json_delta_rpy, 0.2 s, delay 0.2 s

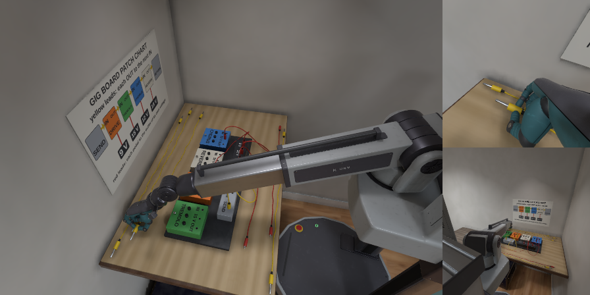R 812 351 28, 0 39 -92, 100 8 3, 0, tips 18 36 104, 19 59 104, 7 32 72, -8 28 65, -17 31 57. Base. Camera 368 641 902, 25 -65 -72, -94 -34 -1

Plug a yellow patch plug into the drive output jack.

{"arm": {"position": {"x": -2.3, "y": -12.5, "z": 12.3}, "rotation": {"roll": -4.7, "pitch": -0.3, "yaw": 0.4}}}
